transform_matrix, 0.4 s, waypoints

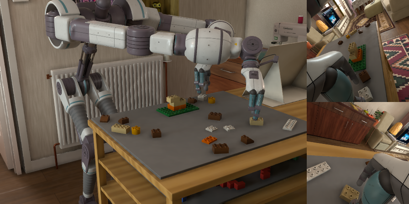R 955 187 55, 0 0 -100, 69 -73 0, 22, tips 21 28 154, 22 88 155, 9 54 93. L 612 240 64, 0 -1 -100, -32 95 -1, 22, tips 21 -29 153, 22 -87 155, 9 -55 93. Base. Camera 1788 -887 546, -77 55 -32, 59 81 -2
right matrix: 0.727 0.687 -0.004 0.955 0.687 -0.727 0.002 0.187 -0.001 -0.004 -1.000 0.055; gripper: 0.022; thumb: 0.021 0.028 0.154; index: 0.022 0.088 0.155; middle: 0.009 0.054 0.093
left matrix: -0.949 -0.316 -0.003 0.612 -0.316 0.949 -0.010 0.240 0.006 -0.009 -1.000 0.064; gripper: 0.022; thumb: 0.021 -0.029 0.153; index: 0.022 -0.087 0.155; middle: 0.009 -0.055 0.093
base: 0.000 0.000 0.000

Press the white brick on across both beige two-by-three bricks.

right matrix: 0.729 0.685 -0.003 0.954 0.685 -0.729 0.002 0.187 -0.001 -0.003 -1.000 0.034; thumb: 0.021 0.028 0.153; index: 0.022 0.087 0.155; middle: 0.009 0.054 0.092
left matrix: -0.949 -0.316 -0.003 0.612 -0.316 0.949 -0.011 0.240 0.006 -0.009 -1.000 0.064; thumb: 0.021 -0.028 0.154; middle: 0.009 -0.054 0.093
